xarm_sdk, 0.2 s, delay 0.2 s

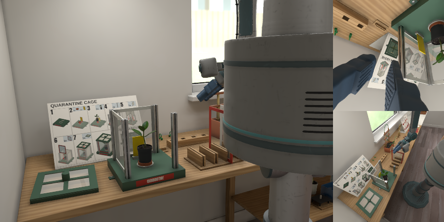R 490 177 287, 30 67 -68, -81 55 18, 20. Base. Camera -646 294 477, 98 3 -21, 2 -100 -3
arm.set_servo_cartesian([489.9, 176.7, 286.8, 164.8, 45.5, -135.0])
arm.set_gripper_position(189)
base.move(0.0, 0.0, 0.0)

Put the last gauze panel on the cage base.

arm.set_servo_cartesian([489.4, 88.1, 273.2, 171.8, 41.9, -147.8])
